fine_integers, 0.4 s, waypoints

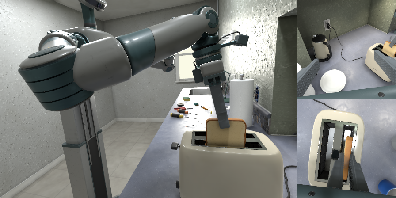R 656 -331 1169, 21 0 -98, -1 -100 0, 12. L 570 144 1418, 70 -55 -45, -56 -82 12, 128. Camera 597 -780 1336, -31 93 -20, 95 29 -9
65592,-33054,116911,-31214,84,-3307,1172,57026,14449,141803,22993,-6114,13440,12800

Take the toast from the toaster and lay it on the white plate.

67620,-28020,125119,-31198,-1973,-3346,1089,57001,14466,141808,22982,-6113,13453,12800
